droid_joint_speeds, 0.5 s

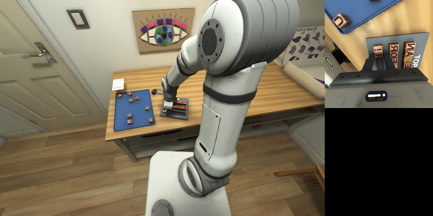R joints -20 14 132 -1 34 -61, 408 127 36, 0 -1 -100, 99 -14 0, 32. Torso joints 397. Camera -3 153 620, 59 2 -80, 3 -100 0

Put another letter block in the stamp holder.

[-0.04, -0.12, -0.04, 0.00, 0.16, -0.02, 0.71, 0.000]
